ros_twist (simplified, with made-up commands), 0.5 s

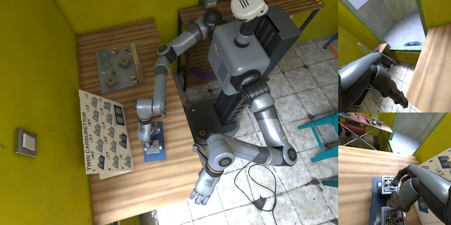R 563 230 122, -21 4 -98, 64 76 -11, 7, tips 18 29 108, 25 61 109, 6 44 74, -13 41 66. L 423 510 238, 1 -1 -100, -64 -77 0, 96, tips 17 13 122, 29 -106 123, 6 -107 125, -18 -107 121. Base. Camera 523 502 1064, -8 -38 -92, -96 29 -3

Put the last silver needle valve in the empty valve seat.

right_twist: {linear: {x: -0.013, y: -0.264, z: -0.021}, angular: {x: -0.02, y: -0.07, z: -0.01}}
right_gripper: {position: 0.004}
right_thumb: {thumb_x: 0.000, thumb_y: 0.000, thumb_z: 0.000}
right_index: {index_x: 0.000, index_y: 0.000, index_z: 0.000}
right_middle: {middle_x: 0.000, middle_y: 0.000, middle_z: 0.000}
right_ring: {ring_x: 0.000, ring_y: 0.000, ring_z: 0.000}
left_twist: {linear: {x: 0.000, y: 0.000, z: 0.000}, angular: {x: 0.00, y: 0.00, z: 0.00}}
left_gripper: {position: 0.096}
left_thumb: {thumb_x: 0.000, thumb_y: 0.000, thumb_z: 0.000}
left_index: {index_x: 0.000, index_y: 0.000, index_z: 0.000}
left_middle: {middle_x: 0.000, middle_y: 0.000, middle_z: 0.000}
left_ring: {ring_x: 0.000, ring_y: 0.000, ring_z: 0.000}
cmd_vel: {linear: {x: 0.000, y: 0.000}, angular: {z: 0.000}}
